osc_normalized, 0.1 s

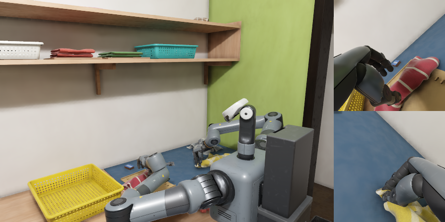R 507 -268 32, 1 -1 -100, 100 -7 1, 0, tips 16 38 124, 24 51 125, 6 52 126, -13 47 121. L 553 108 98, 44 -13 -89, -83 30 -46, 47, tips 17 -15 124, 26 -78 125, 6 -78 124, -15 -78 121. Base. Camera -389 834 663, 72 -67 -20, -69 -73 -2

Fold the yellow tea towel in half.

[0.000, 0.040, -0.001, 0.000, 0.000, 0.005, 1.00, 0.000, 0.000, 0.000, 0.000, 0.000, 0.000, 0.000, 0.000, 0.000, 0.000, 0.000, 0.000, 0.000, 0.000, 0.025, 0.022, 0.041, -0.086, 0.02, 0.000, 0.000, 0.000, 0.000, 0.000, 0.000, 0.000, 0.000, 0.000, 0.000, 0.000, 0.000, 0.000, 0.000, 0.000]
